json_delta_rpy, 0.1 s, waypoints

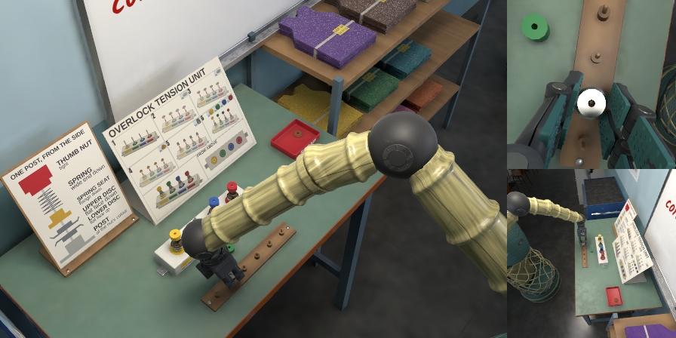R 704 157 52, 6 -30 -95, -99 -14 -2, 29. Camera 32 509 1291, 56 -36 -75, -55 -84 -1

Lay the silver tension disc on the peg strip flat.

{"arm": {"position": {"x": 0.2, "y": -0.2, "z": -4.3}, "rotation": {"roll": 0.6, "pitch": -0.5, "yaw": 0.4}, "grip": 0.24}}
